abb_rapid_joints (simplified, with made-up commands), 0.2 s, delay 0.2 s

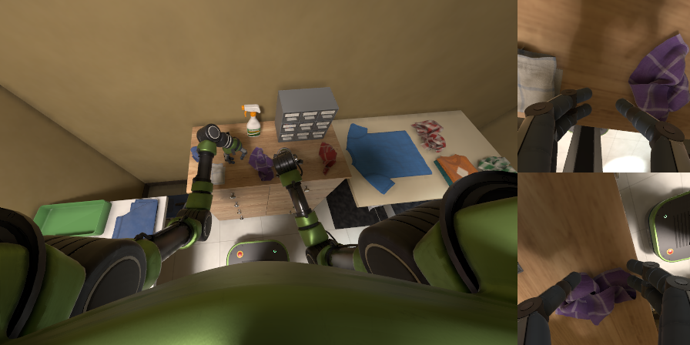R joints -16 -5 113 -24 -65 -149, 508 -151 247, 14 -3 -99, -96 23 -14, 58, tips 0 -38 146, 12 37 147, -12 37 147. L joints -7 16 89 42 -89 113, 573 70 253, 1 -8 -100, 17 -98 8, 30, tips 0 24 146, 12 -23 147, -12 -23 147. Torso joints 728. Base. Camera 96 -6 1015, 45 -4 -89, -8 -100 0
T_ROB_R: MoveAbsJ [-15.9,-5.4,112.6,-23.8,-65.1,-148.6], v10, fine, tool0;
T_ROB_R: g_MoveTo 58.2;
T_ROB_R: Set_thumb [0.0,-38.1,145.6];
T_ROB_R: Set_index [11.5,37.2,146.5];
T_ROB_R: Set_middle [-11.5,37.3,146.6];
T_ROB_L: MoveAbsJ [-7.4,16.0,88.7,42.4,-88.7,112.7], v10, fine, tool0;
T_ROB_L: g_MoveTo 29.8;
T_ROB_L: Set_thumb [0.0,24.0,145.6];
T_ROB_L: Set_index [11.5,-23.1,146.8];
T_ROB_L: Set_middle [-11.5,-22.5,146.8];
Set_torso [727.9];
Set_base [0.0,0.0,0.0];

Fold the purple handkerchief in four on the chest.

T_ROB_R: MoveAbsJ [-16.0,-5.4,112.6,-23.9,-65.1,-148.6], v10, fine, tool0;
T_ROB_R: Set_thumb [0.0,-38.0,145.7];
T_ROB_R: Set_index [11.5,37.5,146.5];
T_ROB_R: Set_middle [-11.5,37.6,146.7];
T_ROB_L: MoveAbsJ [-10.5,17.4,86.5,41.5,-87.7,112.9], v80, fine, tool0;
T_ROB_L: g_MoveTo 20.7;
T_ROB_L: Set_thumb [0.0,19.5,145.1];
T_ROB_L: Set_index [11.5,-19.1,146.3];
T_ROB_L: Set_middle [-11.5,-19.5,146.3];
Set_base [0.1,0.0,0.0];
